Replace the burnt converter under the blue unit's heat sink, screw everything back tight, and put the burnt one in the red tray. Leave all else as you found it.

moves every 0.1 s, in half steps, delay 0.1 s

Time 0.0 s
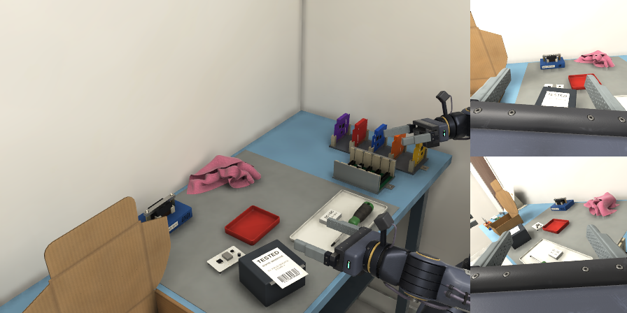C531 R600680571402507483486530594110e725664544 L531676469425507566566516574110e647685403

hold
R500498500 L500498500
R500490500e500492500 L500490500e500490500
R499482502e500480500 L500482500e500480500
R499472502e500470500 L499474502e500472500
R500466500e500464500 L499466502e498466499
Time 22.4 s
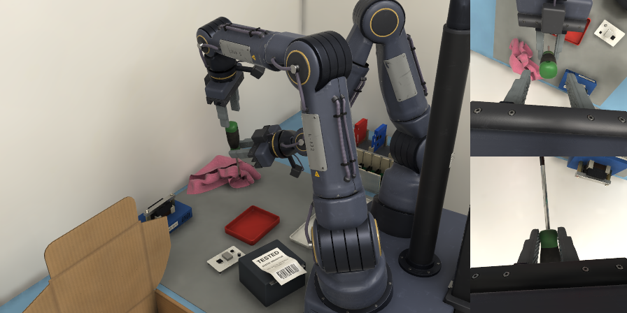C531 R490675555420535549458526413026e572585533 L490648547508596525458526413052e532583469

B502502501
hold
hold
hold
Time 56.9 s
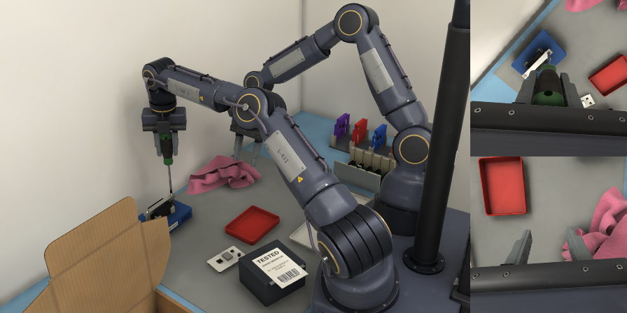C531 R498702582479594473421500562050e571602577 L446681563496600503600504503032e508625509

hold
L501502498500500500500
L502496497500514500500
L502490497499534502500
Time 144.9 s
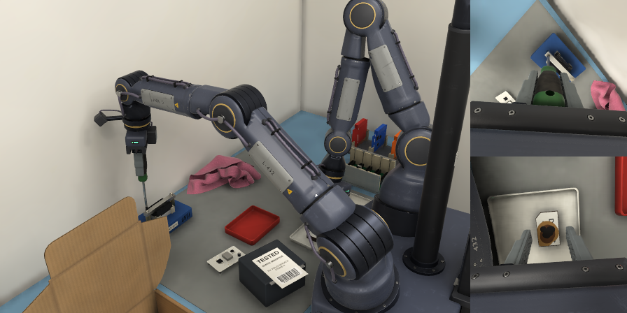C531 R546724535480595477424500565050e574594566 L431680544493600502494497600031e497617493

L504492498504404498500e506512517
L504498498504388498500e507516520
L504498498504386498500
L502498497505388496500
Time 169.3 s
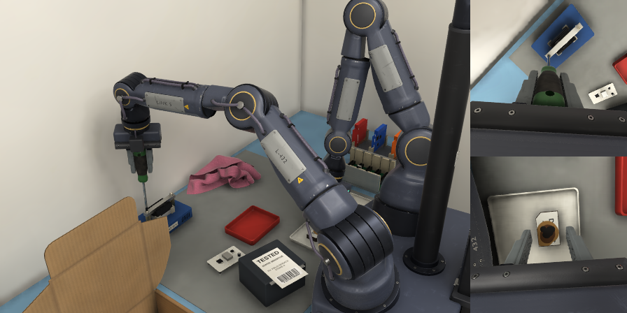C531 R546724535480595477424500565050e574594566 L432682544495600506600505494031e503620502

L500508496496610502500e487506495
L502508497495612504500e488504493
L501508498495610504500e486506492
L499508497495612504500e485508494
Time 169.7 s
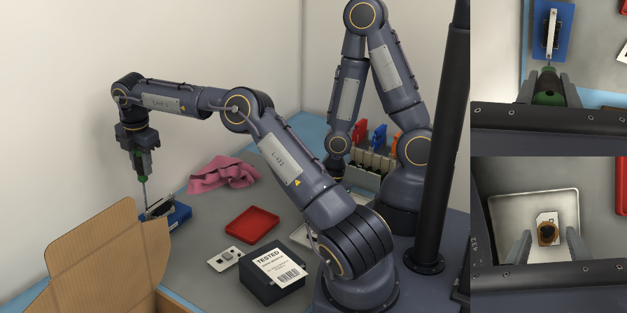C531 R546724535480595477424500565050e574594566 L432682544498600505566505425031e500621501

L499508497498612503500e486506492
L499508497497612505500e488504493
L499508497497608505500e490504497
L498508499498610503500
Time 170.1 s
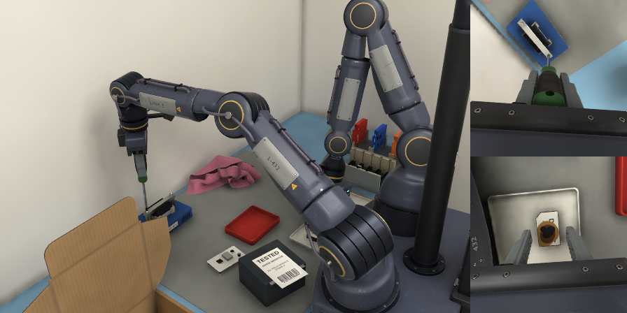C531 R546724535480595477424500565050e574594566 L432682544500600503492503400031e498622499

L498508499498610503500
L498508499497612505500
L500508500498612503500
L498508499498610503500
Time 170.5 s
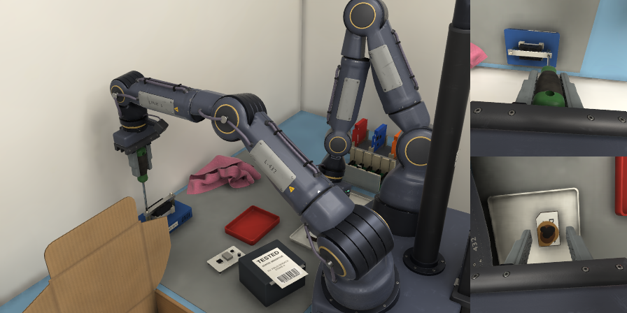C531 R546724535480595477424500565050e574594566 L432682543499600500424499436031e496622498

L500508500498612503500
L500508500498612503500
L500508500498614503500
L500508500498610503500e501492498
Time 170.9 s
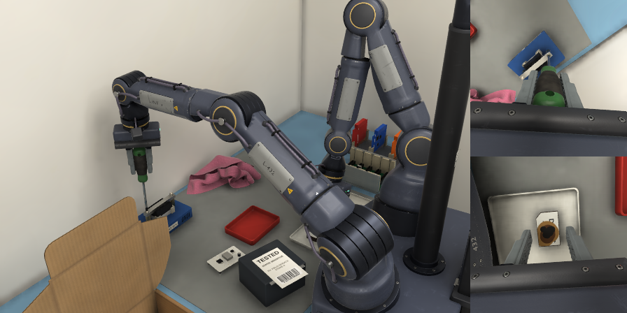C531 R546724535480595477424500565050e574594566 L432682543496600499400496509031e496621496

L502508501499584502500
L502508501499558502500
L502508501499546502500
L502508501500542500500
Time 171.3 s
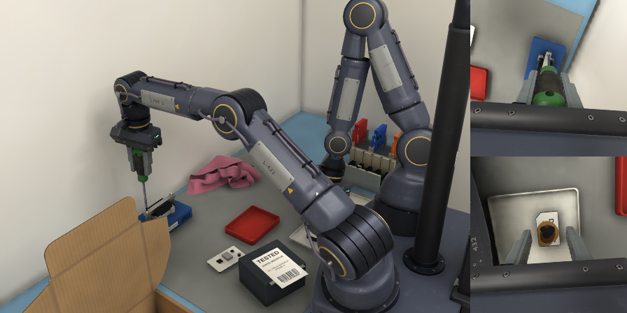C531 R546724535480595477424500565050e574594566 L431682543495600499413495548031e497619496

L502508501500542500500
L501498498500496500500
hold
hold
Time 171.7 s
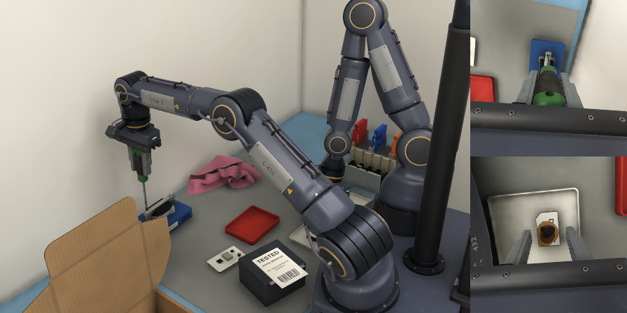C531 R546724535480595477424500565050e574594566 L431682544495600499416496555031e496619495

hold
hold
L502492497
L501486498500498500500
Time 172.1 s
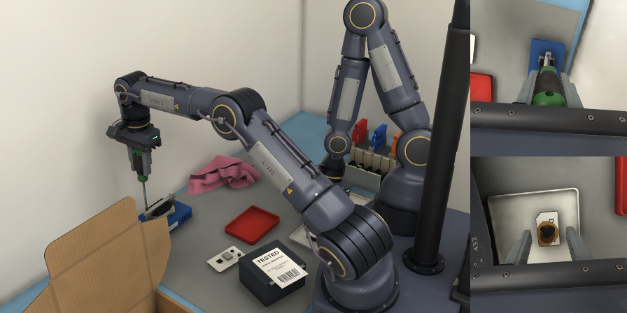C531 R546724535480595477424500565050e574594566 L431681543495600500417496555031e497619495

L507482504500490500500
L515482513503478499500
L524482523503470499500
L529484530501464498500
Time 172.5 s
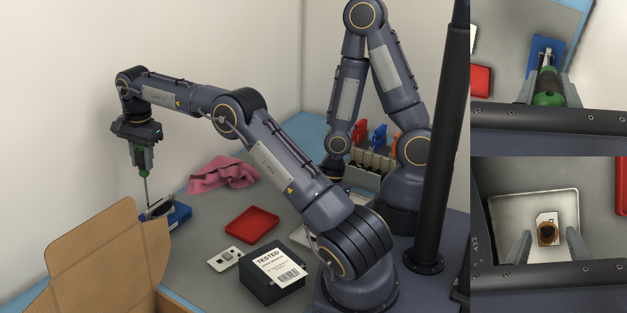C531 R546724535480595477424500565050e574594566 L434678546495600500410495543031e498619496

L534490538501462498500
L538496542503460499500
L541500544503460499500
L539500541501462498500
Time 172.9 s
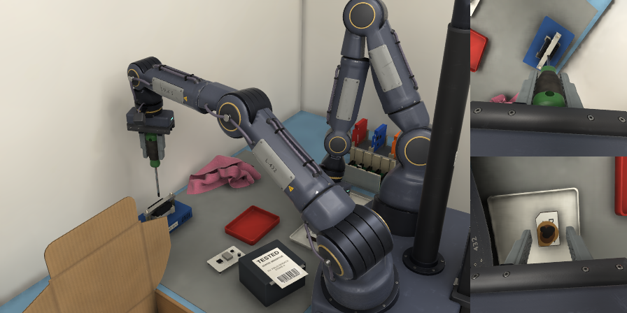C531 R546724535480595477424500565050e574594566 L441677555496600500401496515031e501622501

L535500539501466498500
L529500530501466498500
L517500514504442498500
L506498501504412498500
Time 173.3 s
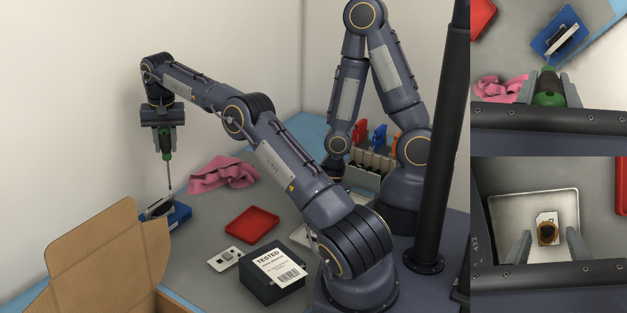C531 R546724535480595477424500565050e574594566 L447677562497600500401497483031e502626505

L502498497505396496500
L504500498505396496500
L502500497504392498500
L503498499504392498500
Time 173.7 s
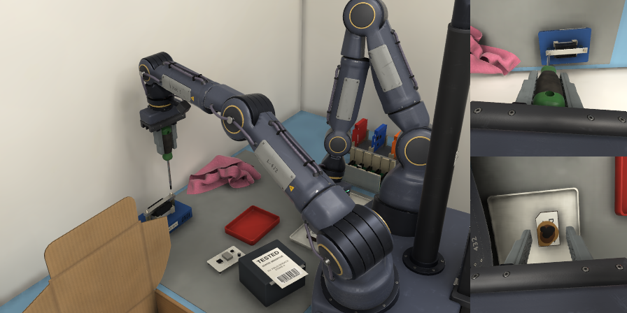C531 R546724535480595477424500565050e574594566 L447677562499600501441501420031e502626505

L503498499504392498500
L501498498505396496500e510498503
L501498498505394496500
L501498498504394498500
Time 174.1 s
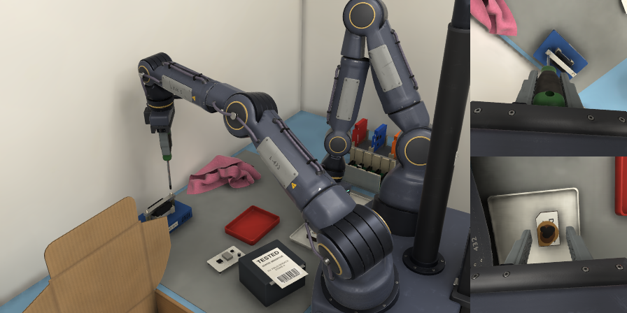C531 R546724535480595477424500565050e574594566 L447677563500600504516504401031e503625506

L502498497504394498500
L501496498505394499500
L501496498504394498500
L501498498505394496500
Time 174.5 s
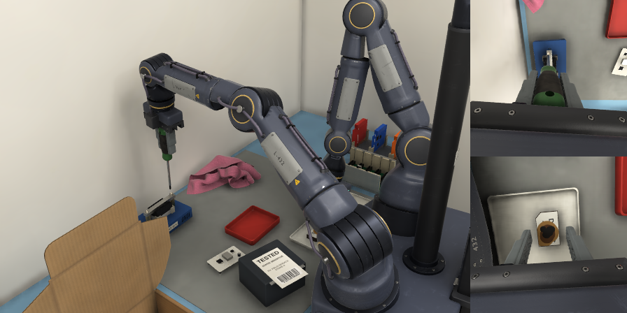C531 R546724535480595477424500565050e574594566 L447677563498600506581505441031e506622506

L501500498505394496500
L502498497504400498500
L502498497503438499500
hold
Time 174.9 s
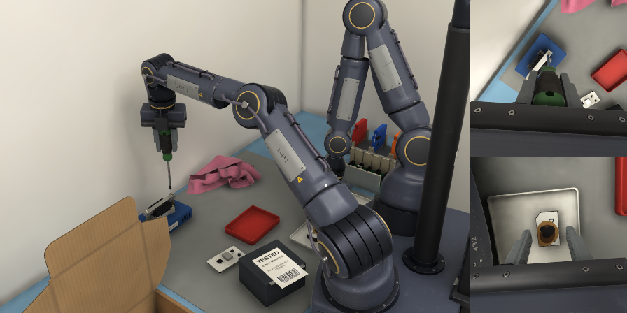C531 R546724535480595477424500565050e574594566 L447677563496600507600504503031e509621507

L501498498500496500500
hold
hold
L502506497
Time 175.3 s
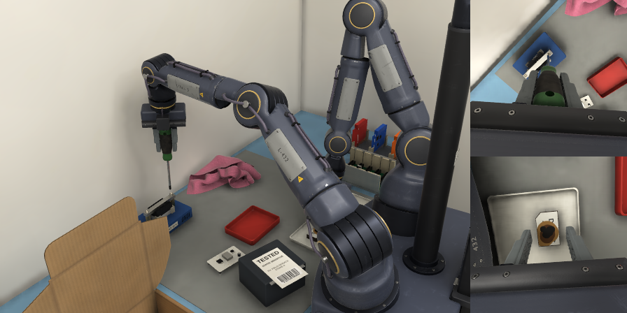C531 R546724535480595477424500565050e574594566 L446677563495600506600504505031e508621507

L504512498501500498500
L503516499
L501516498
hold
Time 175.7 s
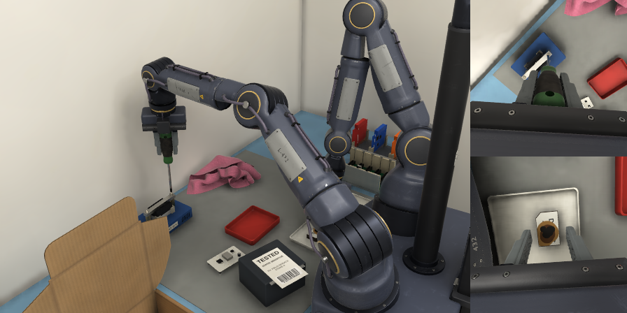C531 R546724535480595477424500565050e574594566 L446681563496600507600503505031e508622508

hold
hold
L501502498500512500500
L501502498500528500500
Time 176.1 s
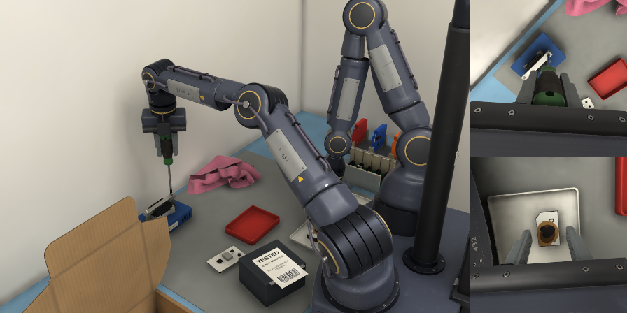C531 R546724535480595477424500565050e574594566 L447681563496600507600504502031e508622507

L502502497497560501500e493510500
L502502497496590502500
L502502497495604504500
L502502497496606502500
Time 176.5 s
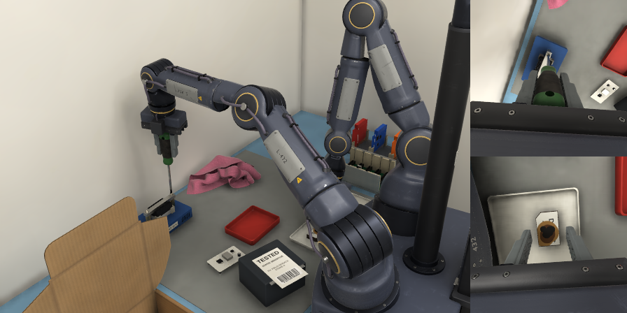C531 R546724535480595477424500565050e574594566 L447681563498600506585505447031e507623507

L502502497496606502500
L502502497496606502500
L502500497496608502500
L500500496496608502500
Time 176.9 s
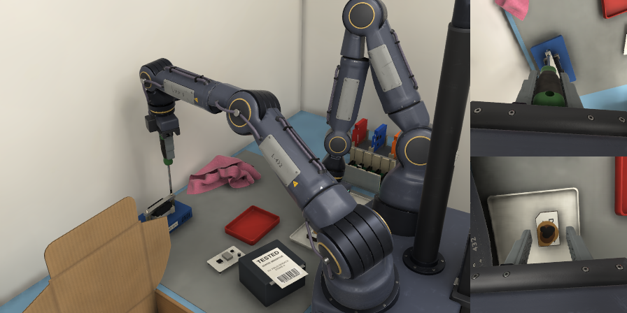C531 R546724535480595477424500565050e574594566 L447681563500600503523503403031e504625506

L500500496496606502500
L500500496498606503500
L502500497498606503500
L502500497495606504500
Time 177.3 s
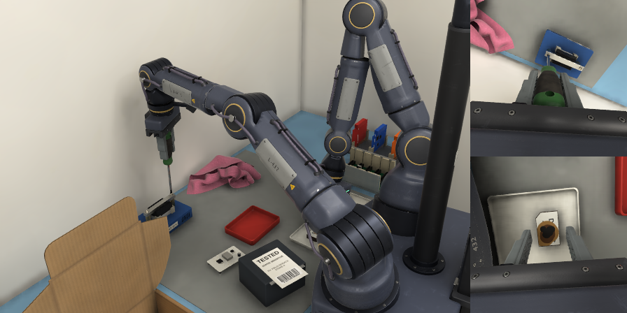C531 R546724535480595477424500565050e574594566 L447681562499600501447501415031e502625505

L501500498495604504500e501508505
L500500496496606502500
L502500497495606504500
L501500498495608504500
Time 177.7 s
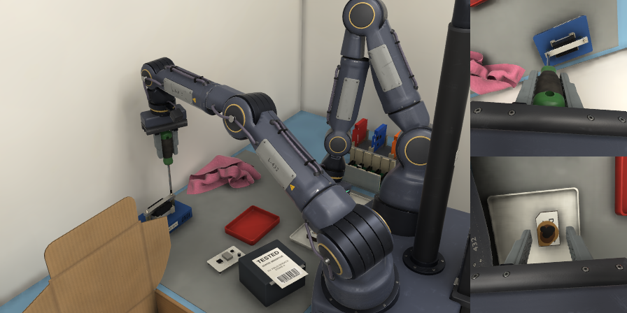C531 R546724535480595477424500565050e574594566 L447681562497600499403497476031e503625505

L499500497496604502500
L499500497496606502500
L501500498498604503500
L501500498497608505500
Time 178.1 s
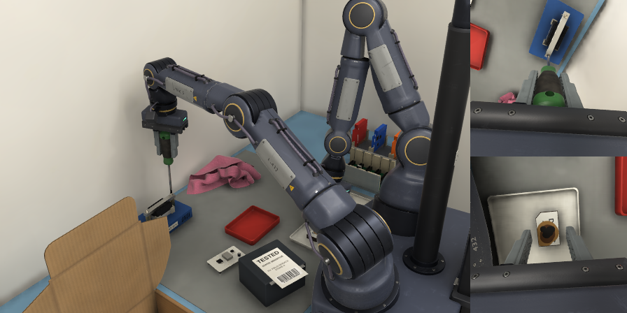C531 R546724535480595477424500565050e574594566 L446681562494600500414495551031e503623504

L501500498496604502500
L501500498496606502500
L501500498496606502500e498494492
L501498498498596503500
